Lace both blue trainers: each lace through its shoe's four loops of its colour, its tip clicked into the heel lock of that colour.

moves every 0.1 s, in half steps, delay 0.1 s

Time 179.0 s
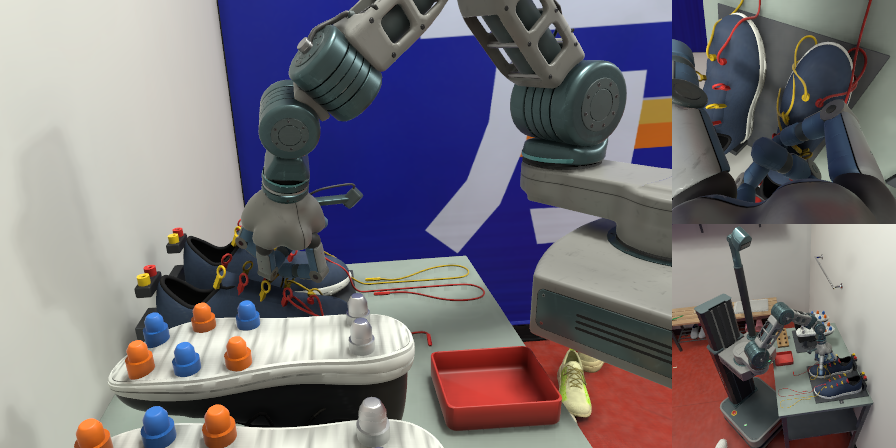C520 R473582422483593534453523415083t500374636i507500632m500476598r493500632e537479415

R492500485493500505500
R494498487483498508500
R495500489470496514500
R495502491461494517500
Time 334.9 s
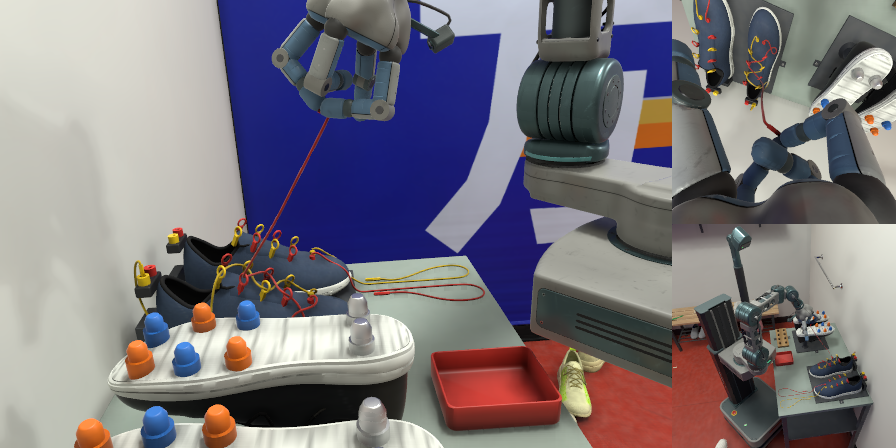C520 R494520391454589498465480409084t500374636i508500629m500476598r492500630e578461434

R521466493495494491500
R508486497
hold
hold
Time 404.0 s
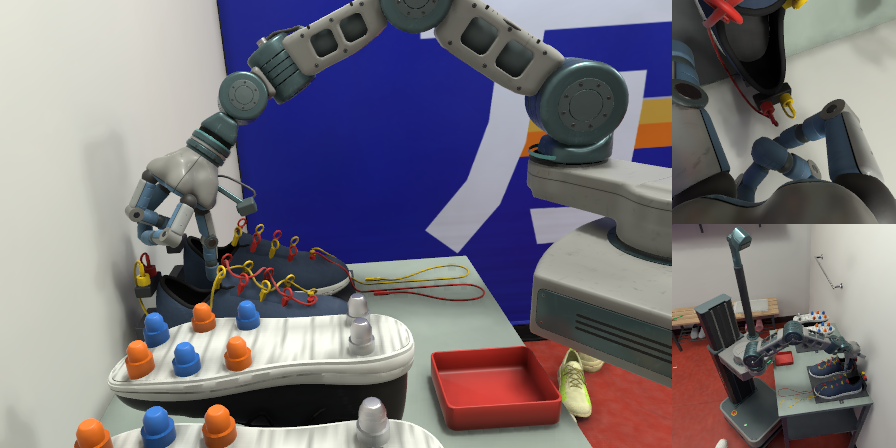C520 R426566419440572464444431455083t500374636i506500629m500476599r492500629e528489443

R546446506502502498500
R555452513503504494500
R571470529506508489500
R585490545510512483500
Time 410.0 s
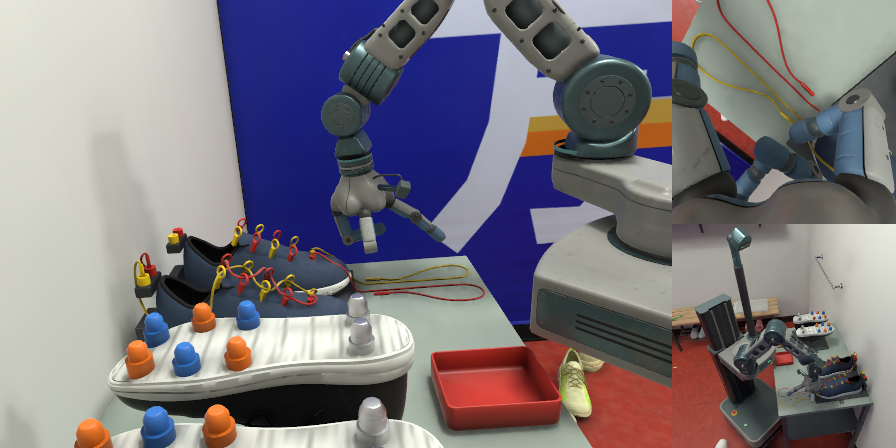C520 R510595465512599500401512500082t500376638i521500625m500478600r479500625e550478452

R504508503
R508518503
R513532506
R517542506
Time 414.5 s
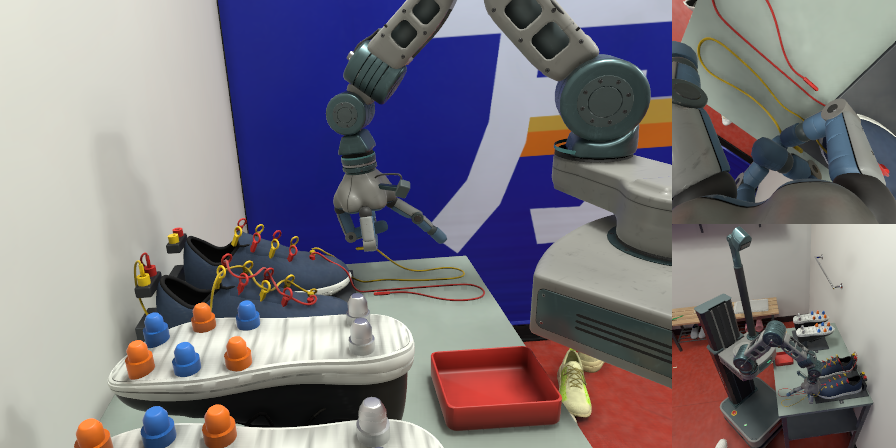C520 R509593468509600497401510509081t500376638i507500630m500477598r493500631e551478454

R429432505495528509500
R413452503495528509500
R408470496495526509500e465520505
R425490488497522508500
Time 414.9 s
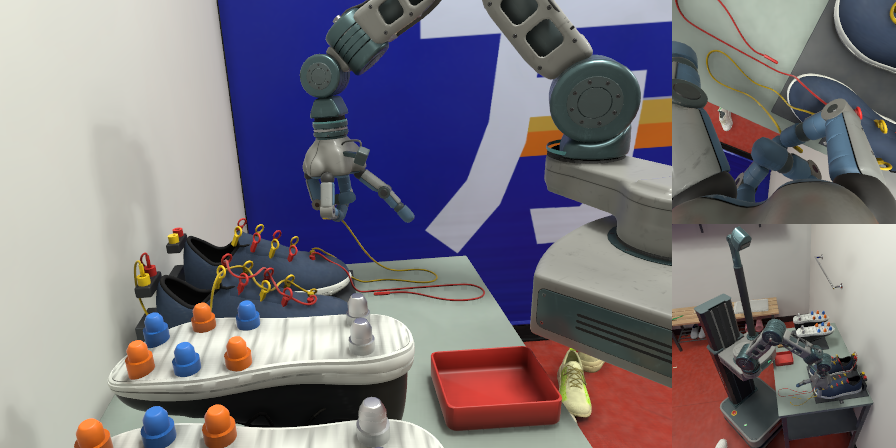C520 R493580469502600492404504528081t500376638i507500630m500477598r493500631e551476454

R450502483497516508500
R483516476499510506500
R506530471
R519534466
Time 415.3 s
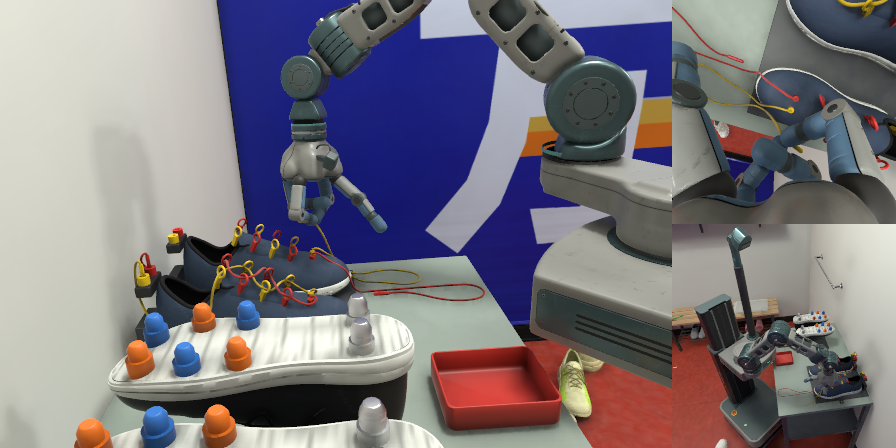C520 R485582464497600491408501539081t500376638i507500630m500477598r493500631e545478454

R516532468
R511524475
R506514483
R501506492
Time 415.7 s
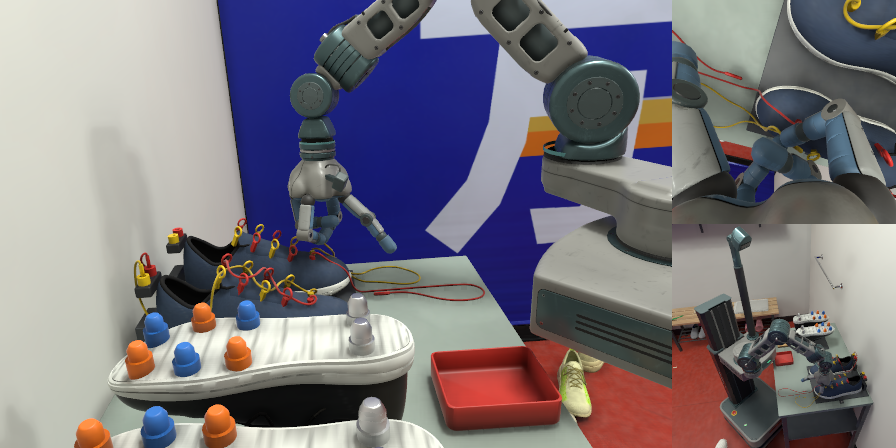C520 R488588458497600491408501538081t500376638i507500630m500477598r493500631e545478452

hold
R500500500
hold
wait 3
R494500501498506502500i496500497r503500498
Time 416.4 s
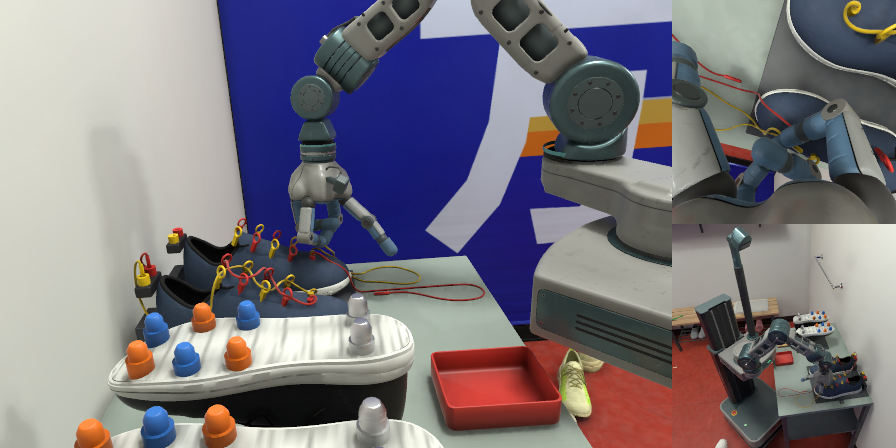C520 R488588458497600491408501538081t500376638i507500630m500477598r493500631e545478451

R488500502498512502500
R481502504497514504500
R477500505497514504500i496500496
R479500507498510502500
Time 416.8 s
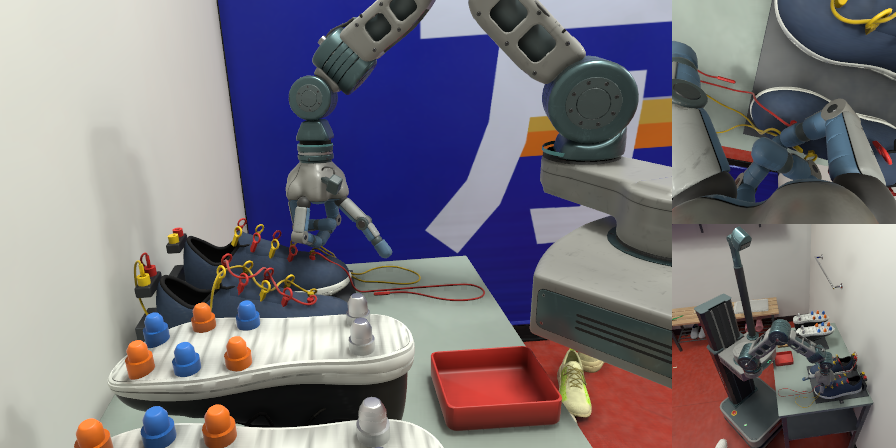C520 R485588458495599490411500545081t500376638i507500630m500477598r493500631e544479452

R485500508498506502500i497500498r502500498
R487498506497508504500
R487496504497516508500
R488496502496530512500
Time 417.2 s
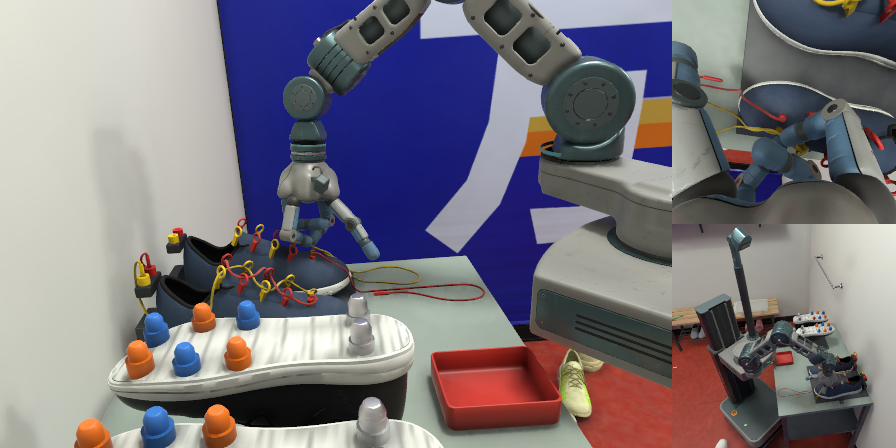C520 R481588459492599489414499551081t500376638i507500631m500477598r493500631e542480453

R490496503496540516500
R490496503498538518500
R490496503502532518500
R489498505508520517500
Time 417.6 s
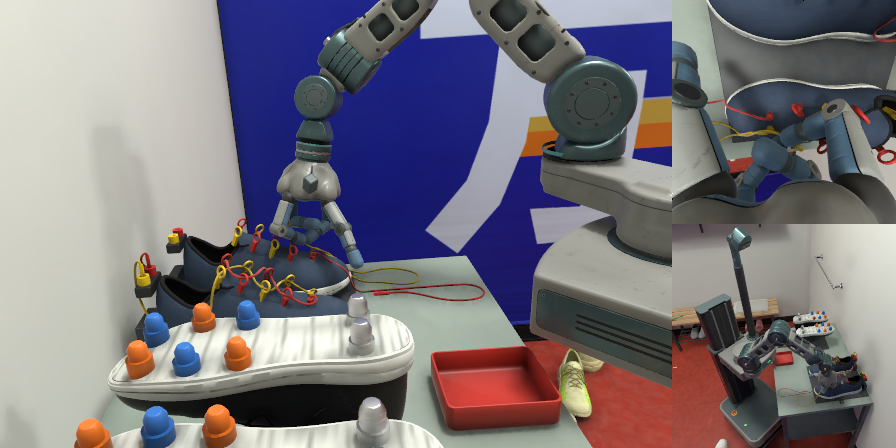C520 R478588460480597490429493571081t500376638i507500631m500477598r492500631e546478453

R491500507512508514500
R493506505513502510500
R496508501509502507500i498500499
R498508500505502505500r501500499
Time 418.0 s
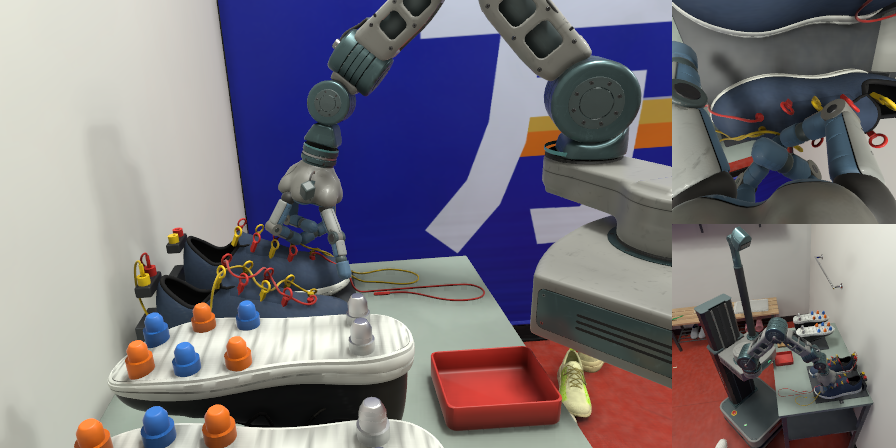C520 R476588461469595499438481576081t500376638i507500631m500477598r493500631e548476450

R498508500504502503500
hold
R498504500500500500500
hold
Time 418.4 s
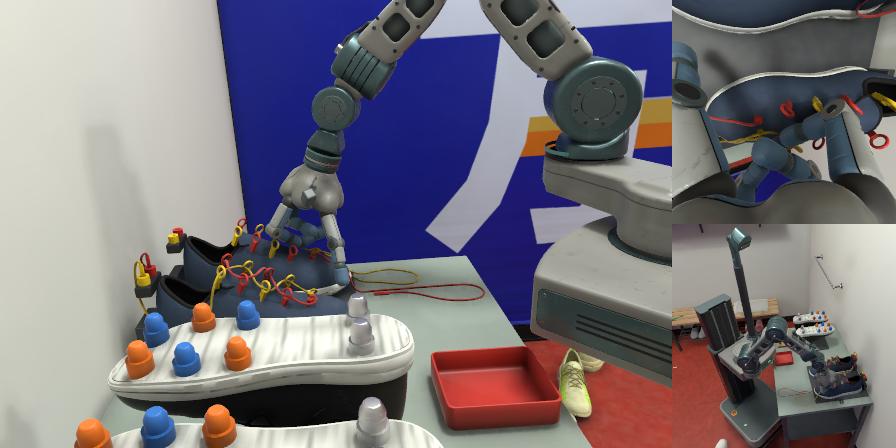C520 R476589461466594502440477576081t500376638i507500631m500477598r492500631e548476449

Ri499500499
Ri499500500r496500503
Ri500500501r498500500
Ri500500501
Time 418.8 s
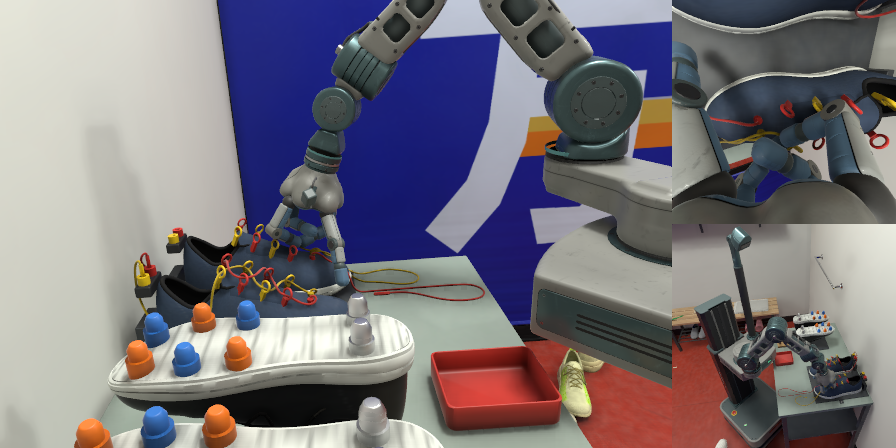C520 R476589461466594502440477576081t500376638i507500631m500477598r492500631e548476450

Ri501500500r496500503
Ri501500500r496500503
Ri501500500r496500503
Ri500500501r496500503
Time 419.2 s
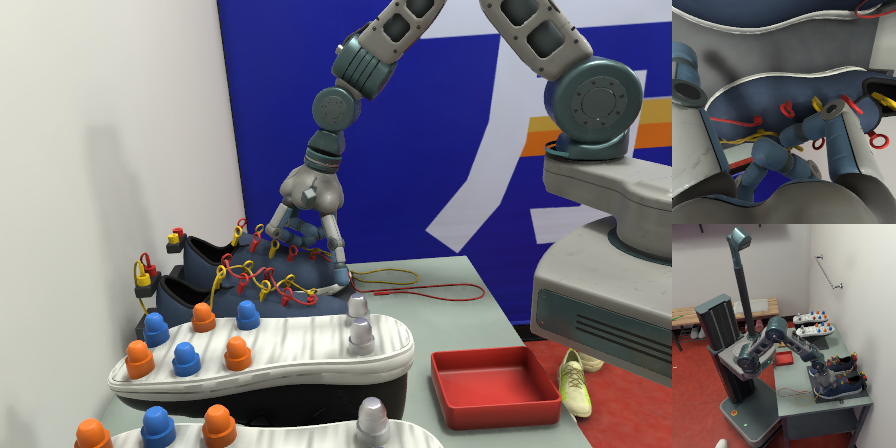C520 R476589461466594502440477576081t500376638i507500630m500477598r488500634e548476450

Ri500500501r496500503
Rr496500503
Rr496500503
Rr496500503
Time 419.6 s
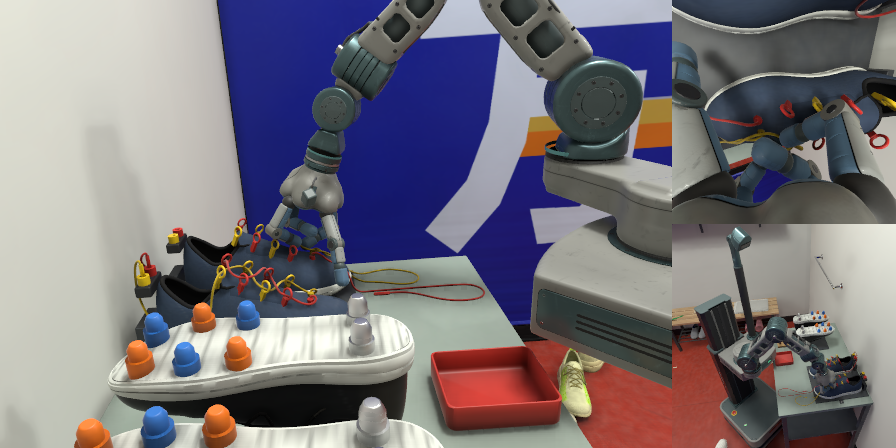C520 R476589461466594502440477576081t500376638i506500630m500477598r482500638e548476450

Rr496500503
Rr496500503
Rr488500506
R498502498r488500506
R499500496r488500505
R499498496r487500505
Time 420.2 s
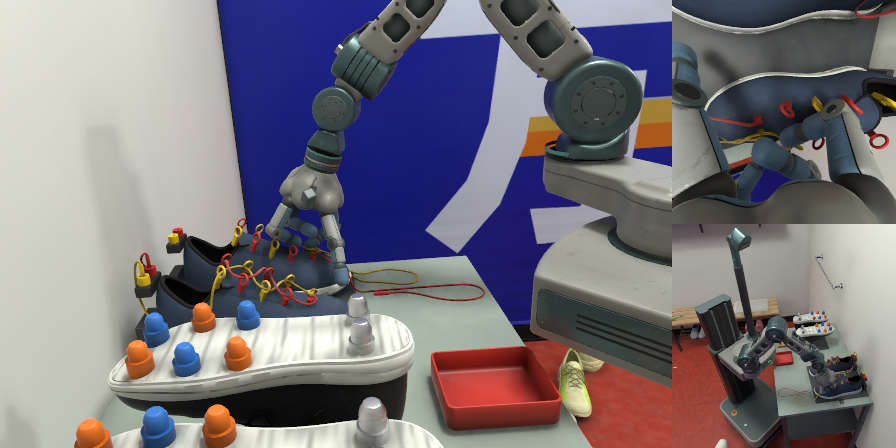C520 R476589461466594502440477576081t500376638i506500630m500477598r473500643e548476449

R499494494r487500504
R503482496498498502500r487500504
R510472501493496505500r487500503
R519466513482492516500r489500503
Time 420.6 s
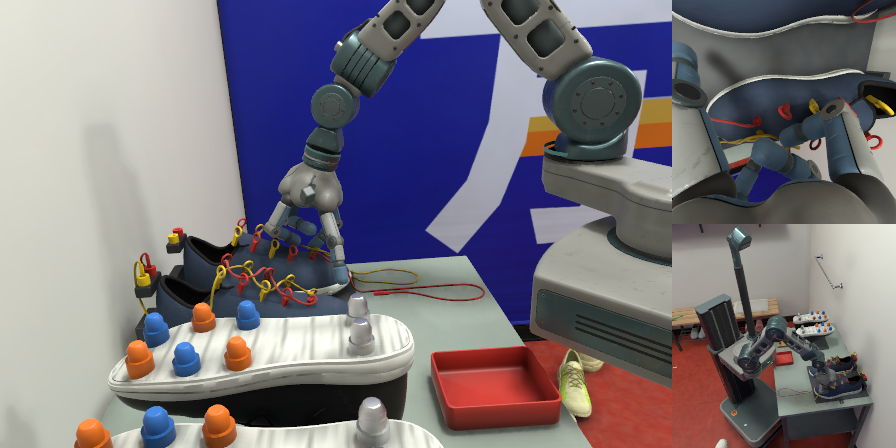C520 R476587460466594501439477576081t500376638i506500631m500477598r459500648e549475449

R521466521468486526500r494500502
R520468529457482535500r498500503
R518472533450480540500
R513482536446480539500r500500502
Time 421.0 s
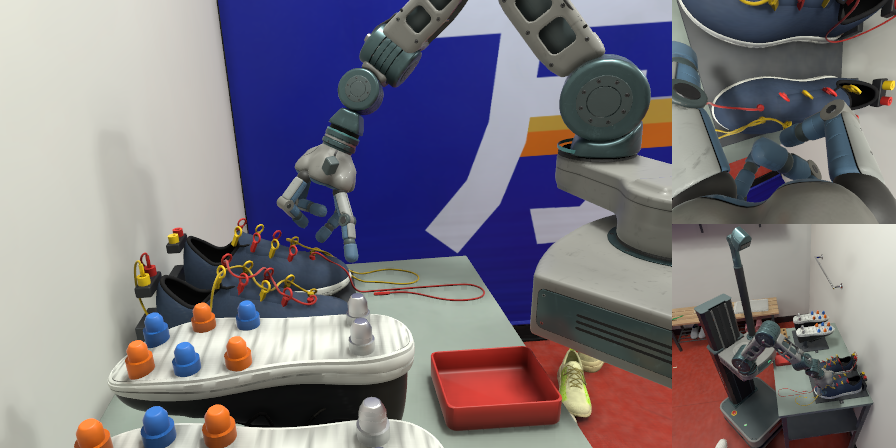C520 R479580463452585479436482575081t500376638i507500631m500477598r449500652e559475460

R507490539449482538500r498500502
R504498533460488531500r497500502
R501502520473492521500r497500502
R501500508487496510500r497500502
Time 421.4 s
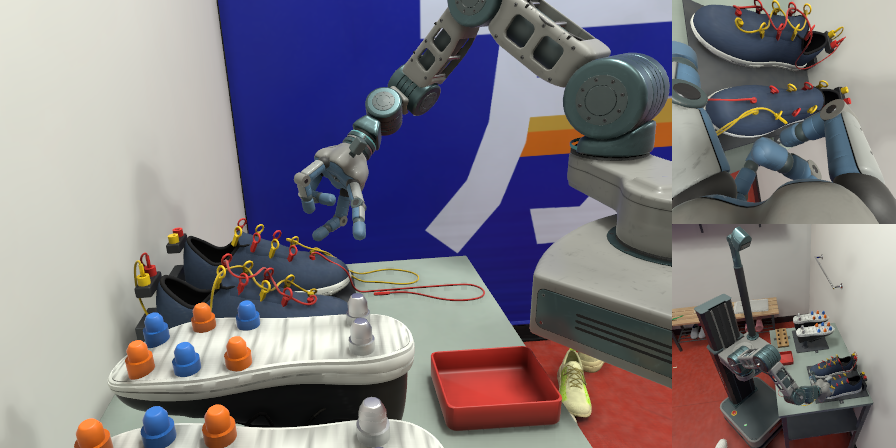C520 R480576469438559448431490572081t500376638i507500631m500477598r447500654e562491483

Rr496500502
Rr496500502
R500500500500500502500r496500502
R500502500r495500501
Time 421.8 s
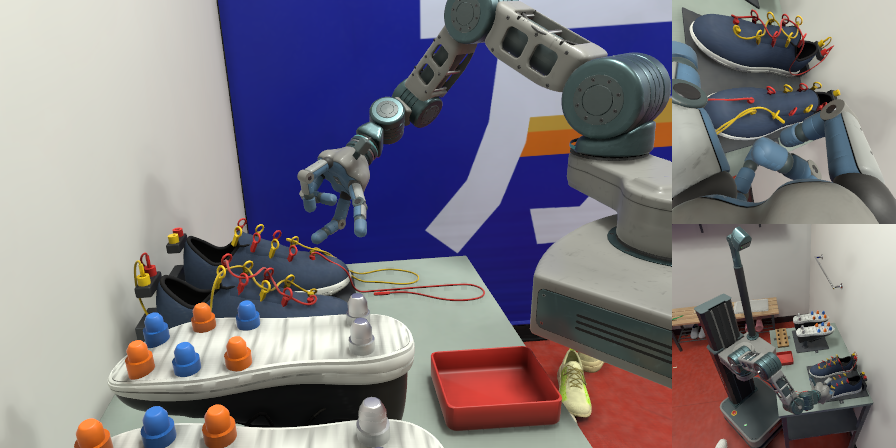C520 R480576470437553444430492571081t500376638i507500631m500477598r443500657e561495486

Rr495500501
Rt500515512i511500496m500510510r514500494
Rt500556529i514500494m500535524r540500467
Rt500598526m500539526
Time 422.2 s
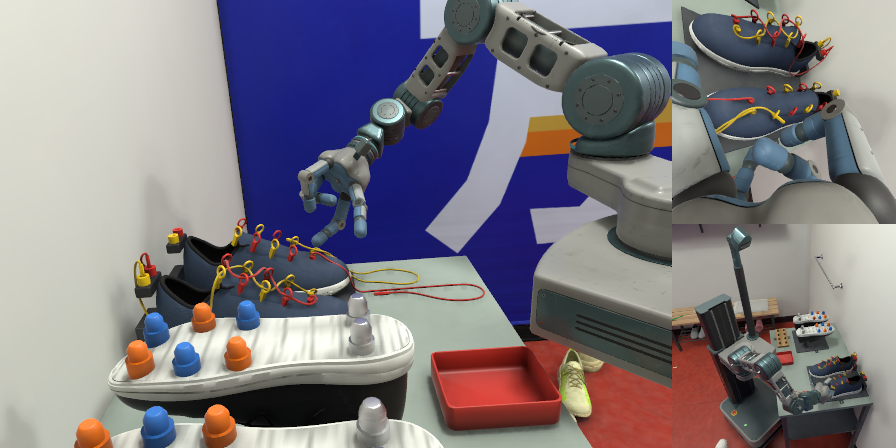C520 R480576470436552444430491571081t500378640i508500630m500478600r441500657e561496487

Rt500597509m500530515
Rt500563495m500514504
Rt500528493m500506500
Rt500512496m500506501
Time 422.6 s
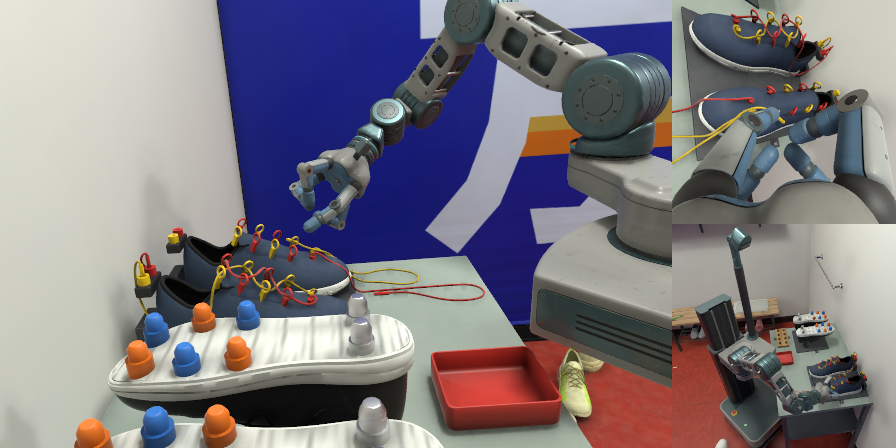C520 R480577470436552444430491571011t500485663i520500625m500515623r478500626e561496487

Rt500509496r501500499
hold
Rt500493500m500495502
Rt500492501m500495502
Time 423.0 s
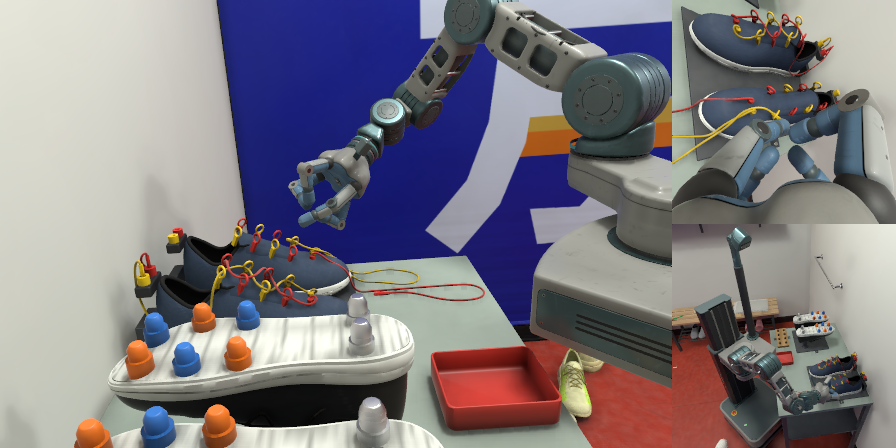C520 R480577470436552444430491571003t500499658i520500625m500520624r479500625e561496487

Rt500491500m500495502
Rt500474508m500495502
Rt500473508m500495501
Rt500473507m500495501
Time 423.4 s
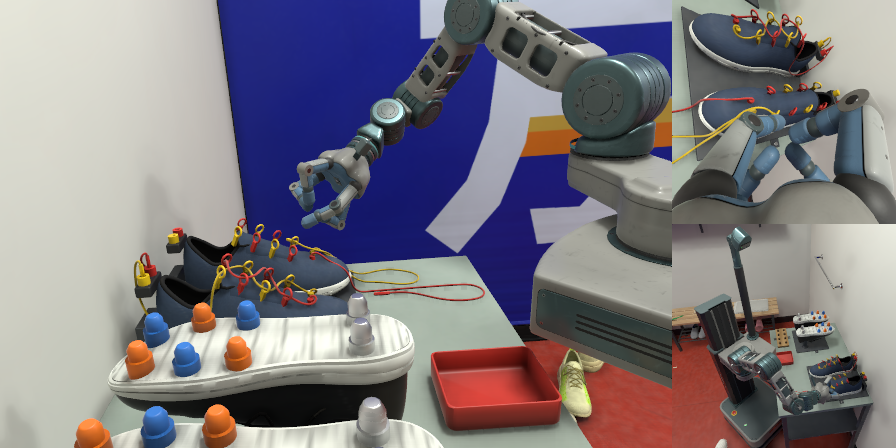C520 R480577470436552444430491571011t500485661i520500625m500514627r479500625e561496487

Rt500472503m500494500
Rt500472501m500494499
Rt500472498m500494498
Rt500475496m500493497
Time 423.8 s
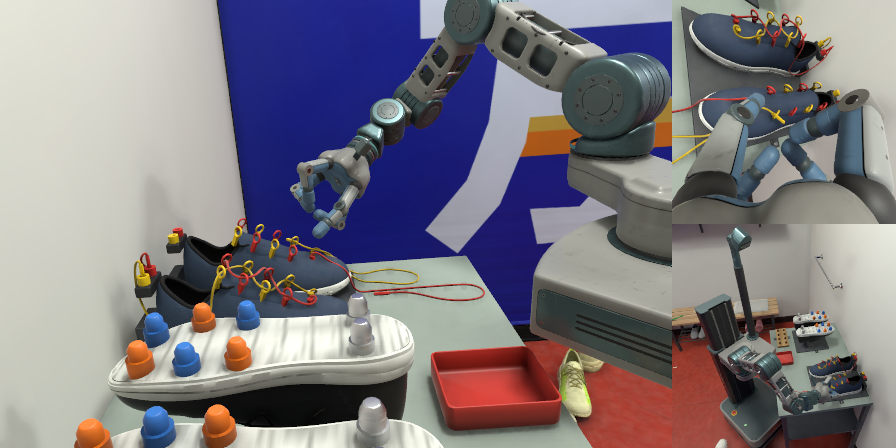C520 R480577470436552444430491571043t500446668i520500625m500508627r479500625e561496487

Rt500478495m500493496
Rt500479494m500493496
Rt500484494m500493495
Rt500492496m500494500
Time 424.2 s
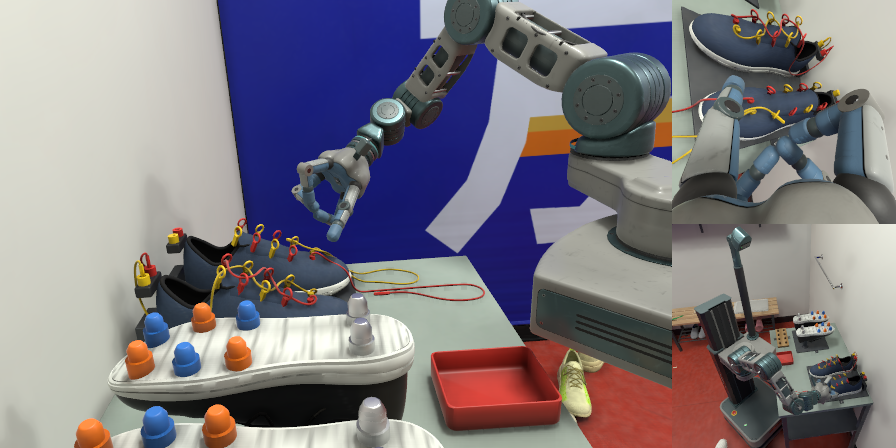C520 R480577470436552444430491571065t500416663i520500625m500500623r479500625e561496487

Rt500492496m500494495
Rt500485492m500494494
Rt500482490m500494492
Rt500485490m500494493
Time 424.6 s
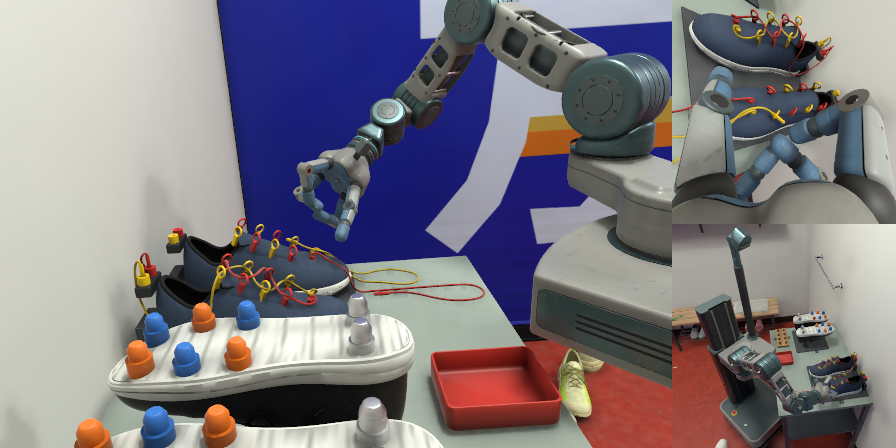C520 R480577470436552444430491571072t500402657i520500625m500493619r479500625e561496487

Rt500487491m500494494
Rt500487490m500495494
Rt500487489m500495494
Rm500495494
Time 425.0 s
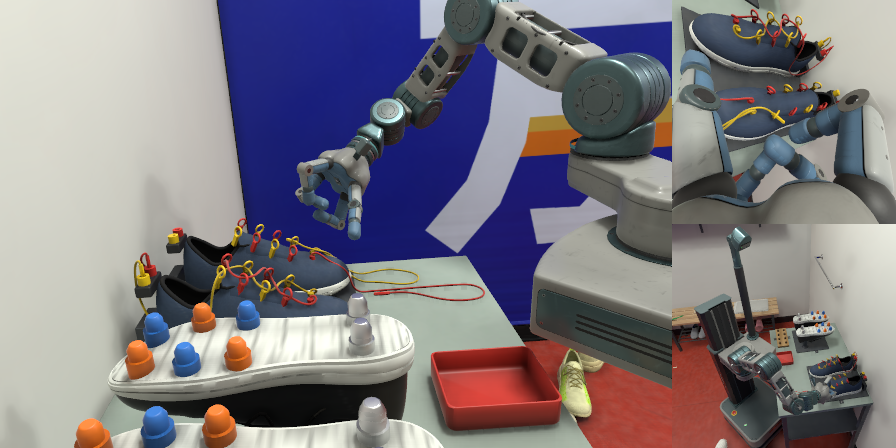C520 R480577470436552444430491571085t500382644i520500625m500486611r479500625e561496487

Rm500495494
Rm500495494
Rm500495493
hold
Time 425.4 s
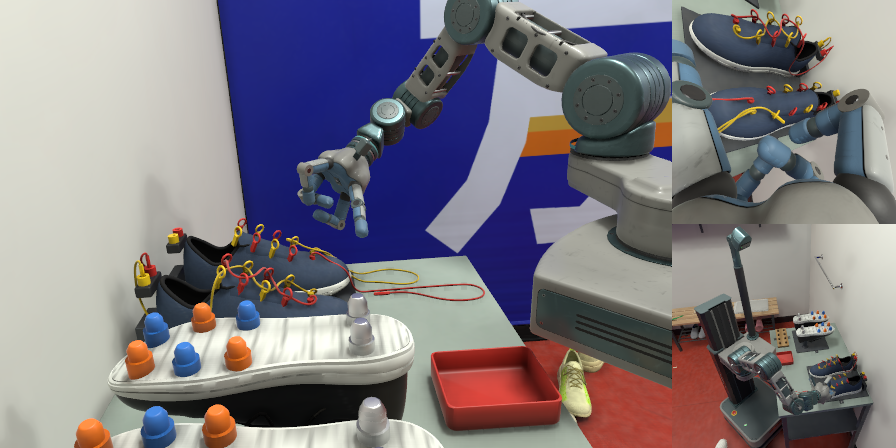C520 R480577470436552444430491571087t500374636i520500625m500480604r479500625e561496487

hold
R496502497
R493506495498500498500
R487514492496502497500
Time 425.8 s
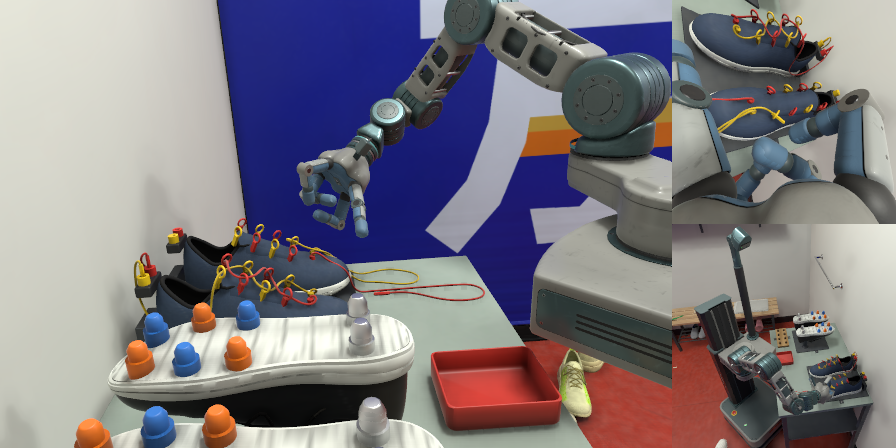C520 R480577470436552444430491571084t500374636i520500625m500477599r479500625e561496487

R483520492494504497500
R481524489494504497500
R479524489494504497500
R479524487494504497500
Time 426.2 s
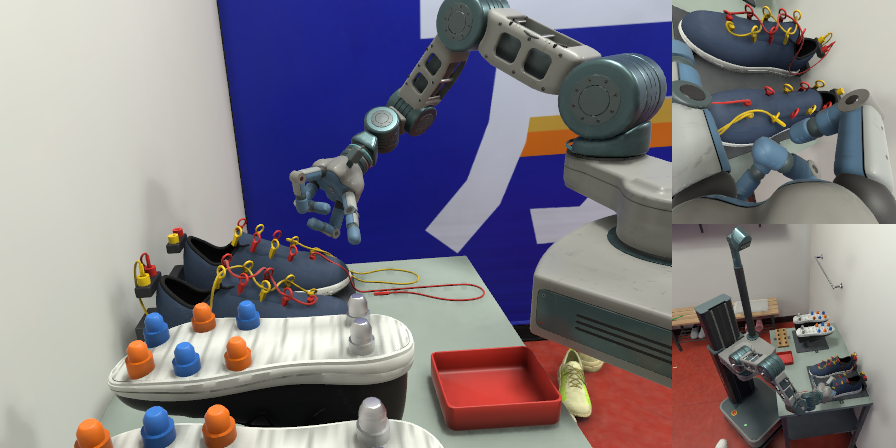C520 R477580468436552443431495572084t500374636i520500625m500476599r479500625e558499487

R479522487494504497500
R481518487496504497500
R485516490e493516495
R487512490e495516495
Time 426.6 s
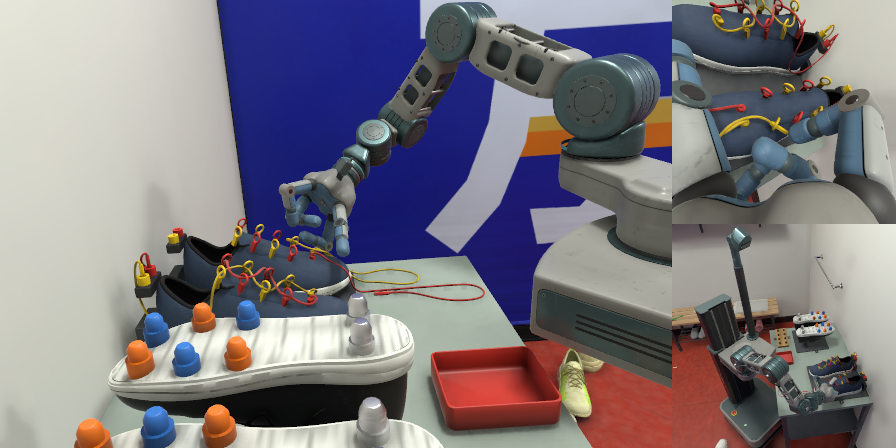C520 R473585465436551443433500574084t500374636i520500625m500476599r479500625e553503486

R491508493e492508497
R493506493
R495504495
hold
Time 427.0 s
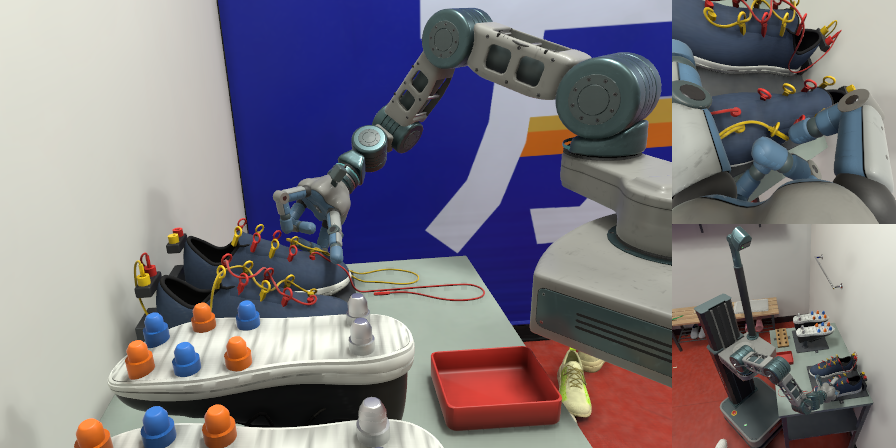C520 R470587464436551443433500575084t500374636i520500625m500476599r479500625e552505486

hold
hold
Ri495500502r505500502
hold
Ri495500502r505500502
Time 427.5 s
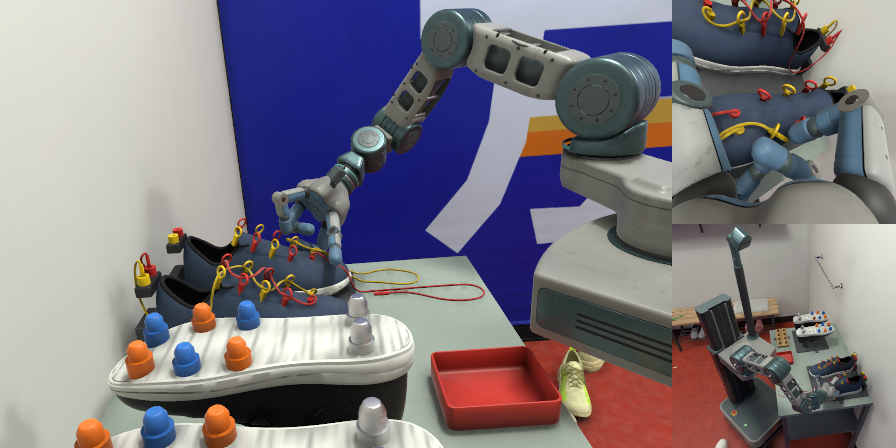C520 R470587464436551443433500575084t500374636i520500625m500476599r480500625e551505485

Ri495500502r505500502
Ri495500501r505500502
Ri495500501r505500501
Ri494500500r506500500
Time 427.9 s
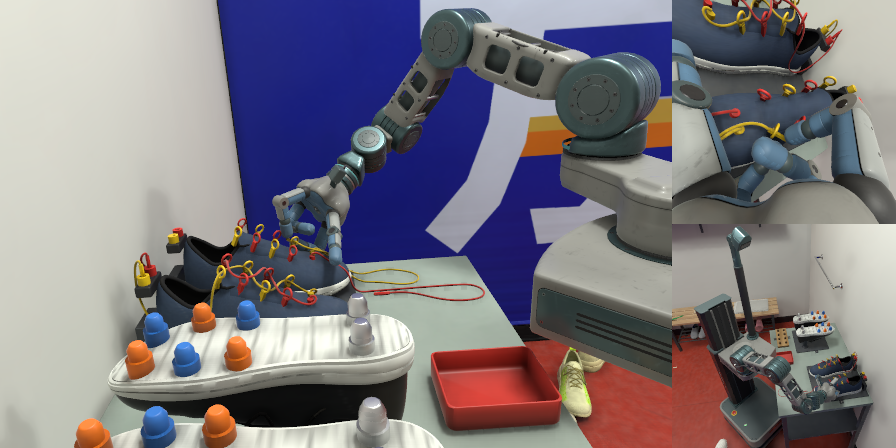C520 R470587464436551443433500575084t500374636i513500628m500476599r486500628e551505485

Ri494500499r506500498
Ri493500497r507500498
Ri493500496r507500497
Ri493500495r507500496
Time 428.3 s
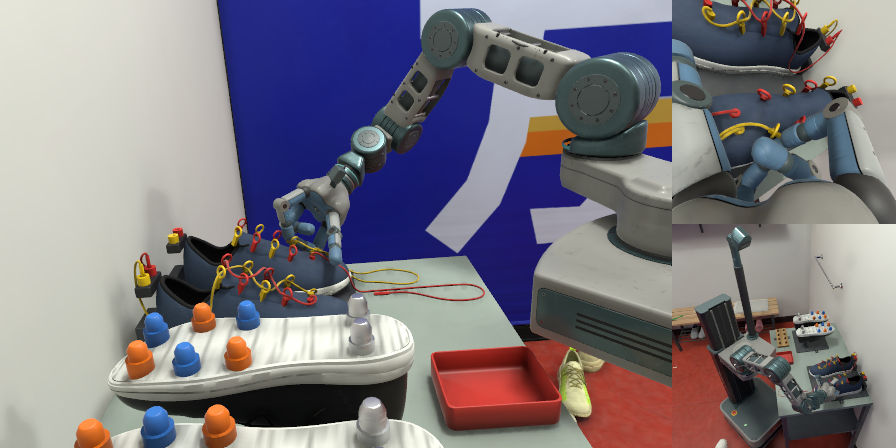C520 R470587464436551443433500575084t500374636i508500629m500476599r491500628e551505485

Rr507500494
hold
R498498502
R497498506
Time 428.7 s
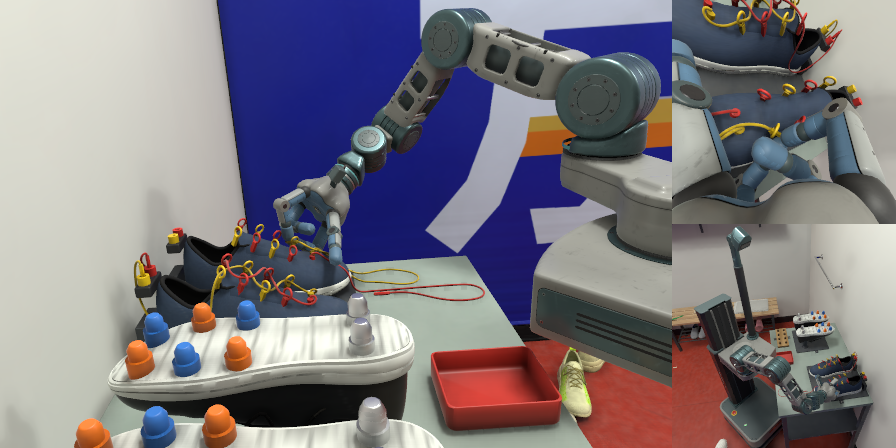C520 R470587464436551443433500575084t500374636i508500630m500476599r492500630e551505485

R494496513
R493492519
R495482524500502500500
R505472527504504499500
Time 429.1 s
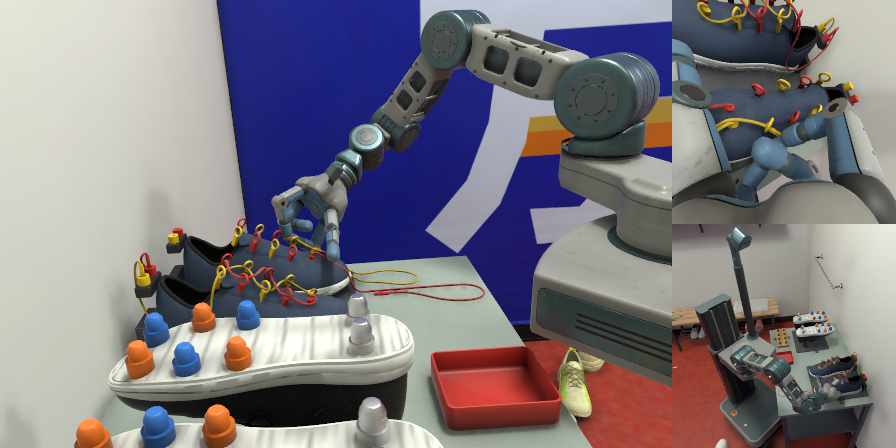C520 R469586466436551443433500575084t500374636i508500630m500476599r492500630e551506486

R525454527515506492500
R543438528526510487500
R559426528537516481500
R571420528541522477500
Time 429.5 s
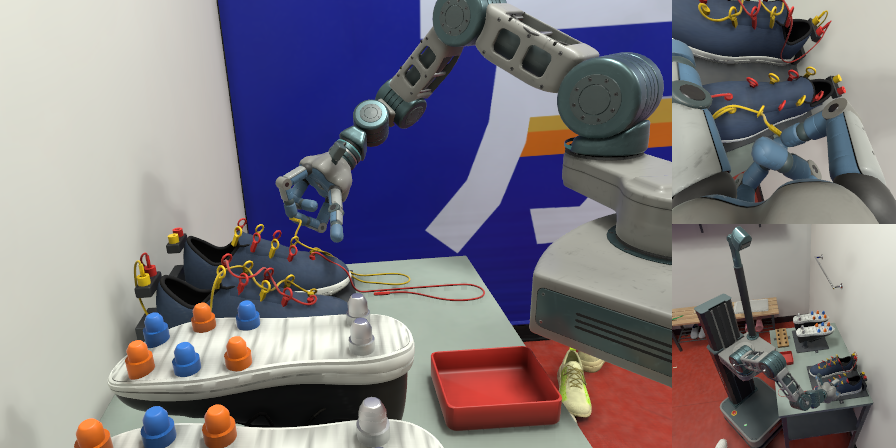C520 R473578472436559452437495578084t500374636i508500630m500476599r492500629e558493483

R577416526542524473500
R579416527542526471500
R577416528542528469500
R575418528540530469500
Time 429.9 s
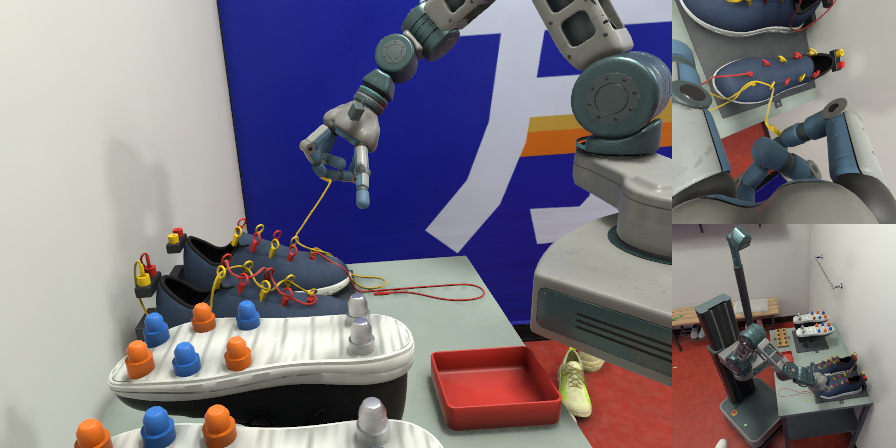C520 R489561479442580484449480584084t500374636i508500630m500476599r492500629e577469462

R573422528538530469500
R572434524532530468500
R561472508520524468500
R550518490506516471500
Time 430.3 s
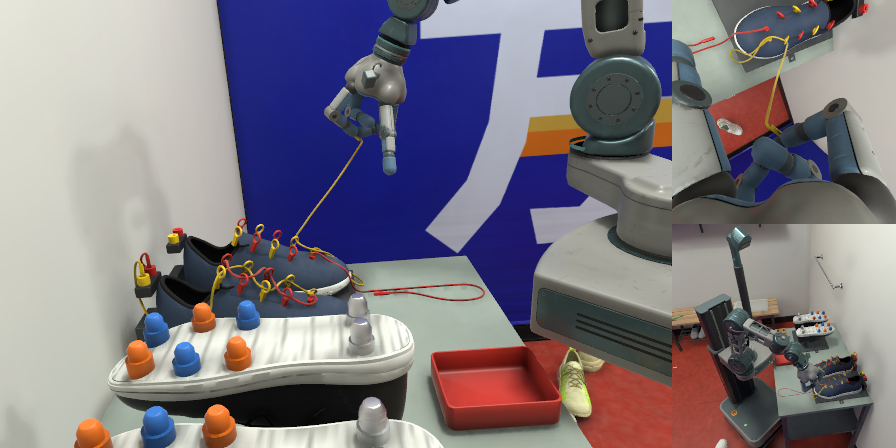C520 R506545486460590518461466586084t500374636i508500630m500476599r492500629e592461445

R538566475491506473500
R529598461481498475500
R526614457477494477500
R526616457477494477500
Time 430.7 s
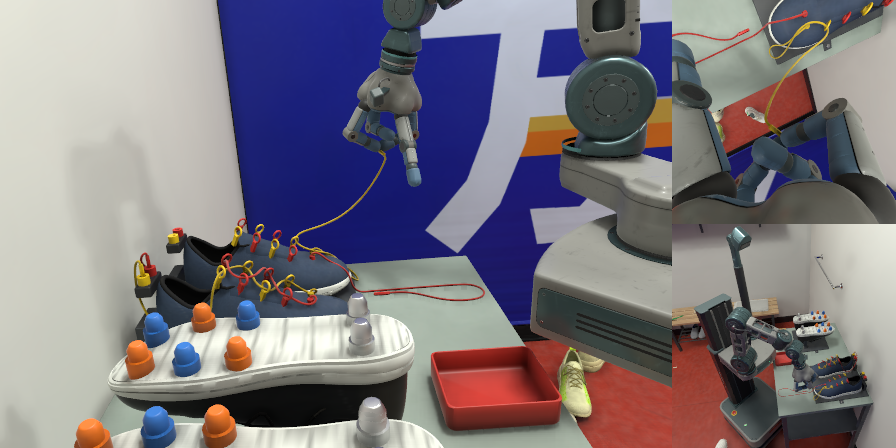C520 R515556482480596516460476589084t500374636i508500630m500476599r492500629e588461445

R528614457477494477500e433526538
R528612457477492479500
R525608463478492481500
R520600468482494484500
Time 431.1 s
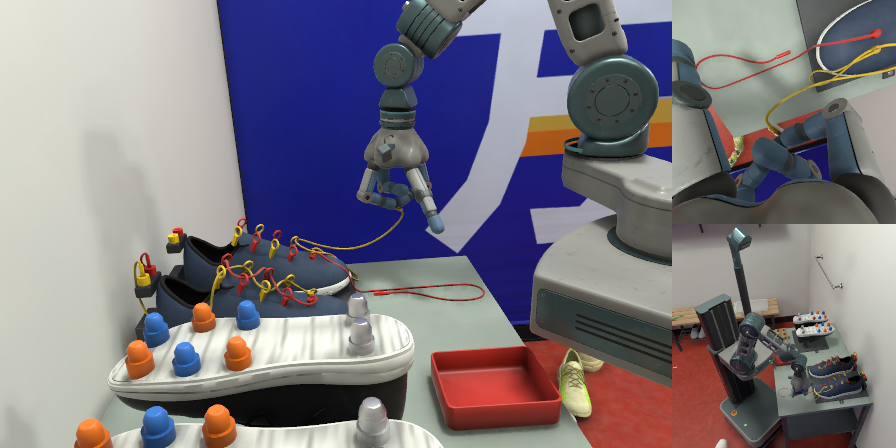C520 R522581472496600499454499589084t500374636i508500630m500476599r492500629e573466452

R511586481487496488500
R504572497493498493500
R499560506
R497550508
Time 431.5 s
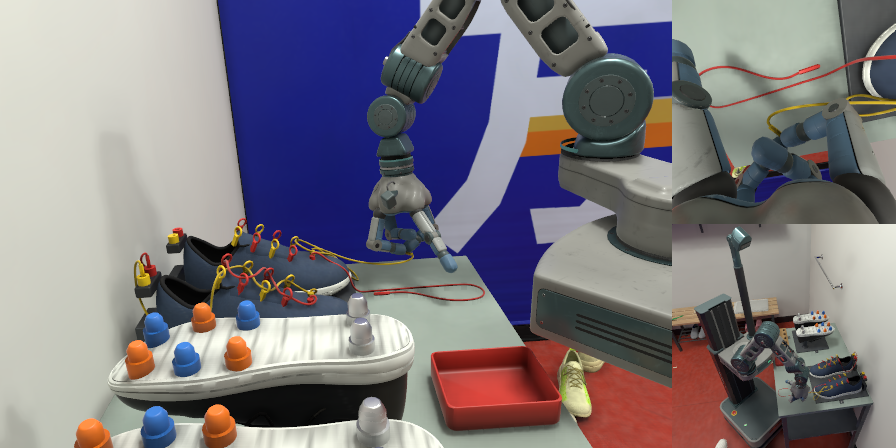C520 R525600468506599490451512587084t500374636i508500630m500476599r492500629e557476459

R495536507
R497522506
R499510504
hold
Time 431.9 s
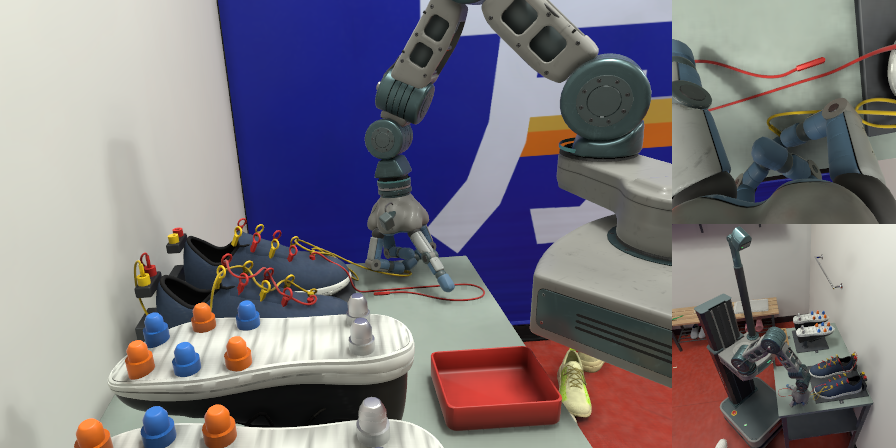C520 R524609469507599489451513586084t500374636i508500630m500476599r492500629e552481462

R500500500
hold
Rr505500501
Rr497500505
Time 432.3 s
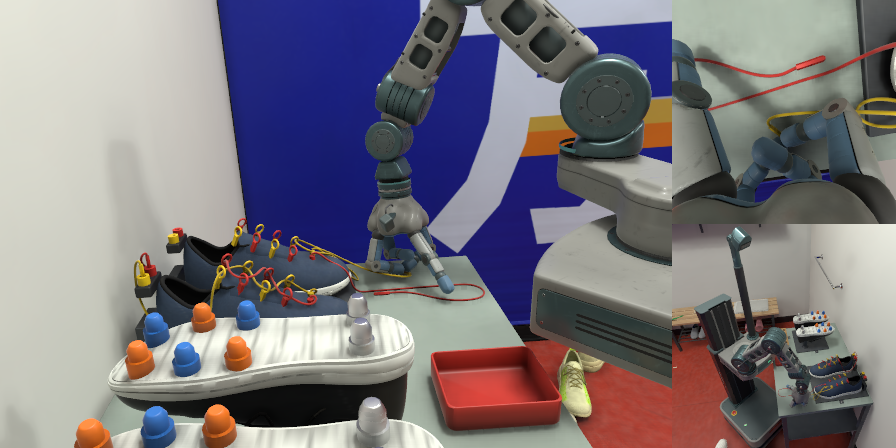C520 R524609469506599490451512587084t500374636i508500630m500476599r492500629e552481462

Rr490500508
Rr489500508
Rr489500507
Rr489500507
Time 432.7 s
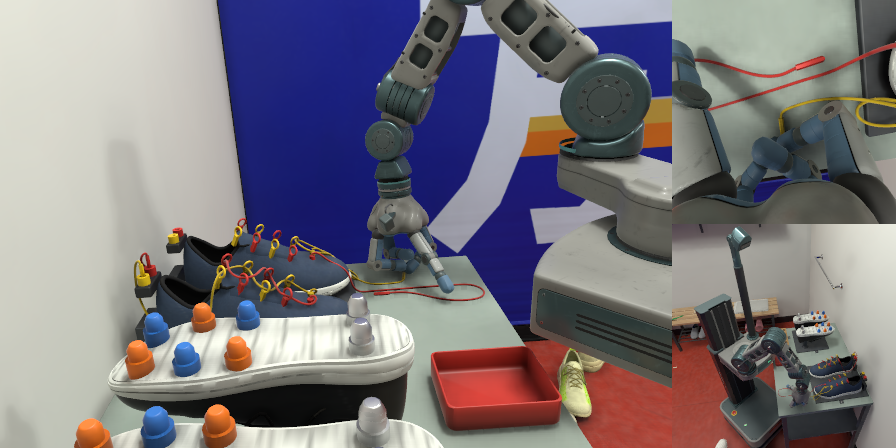C520 R524609469506599490451512587084t500374636i502500624m500476599r486500636e552481462

Rr489500507
Rr489500507
Rr489500506
Rr489500506
